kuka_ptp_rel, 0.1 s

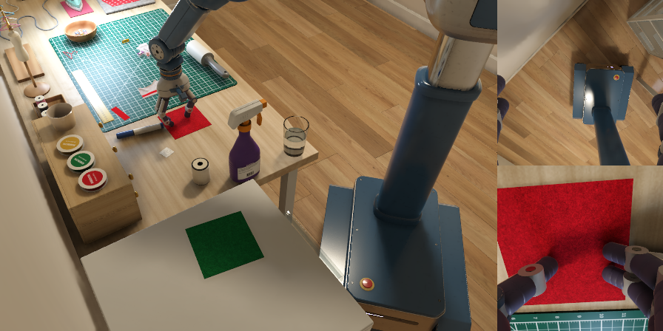R joints 65 76 53 44 -39 -66, 99 -741 17, 1 1 -100, 71 -70 0, 40, tips 0 -29 145, 12 28 146, -12 28 146. L joints 158 0 93 0 -64 90, 546 227 486, 0 0 -100, 0 -100 0, 126, tips 0 75 145, 12 -74 147, -12 -74 147. Torso joints 838. Camera 1030 -306 859, -67 -16 -72, -23 97 0

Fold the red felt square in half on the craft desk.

R: PTP_REL {A1 0.57, A2 0.25, A3 0.26, A4 -0.70, A5 0.31, A6 0.20}
R: GRIP(40.7)
L: PTP_REL {A1 -0.09, A2 0.11, A3 -0.09, A4 -0.08, A5 -0.01, A6 -0.01}
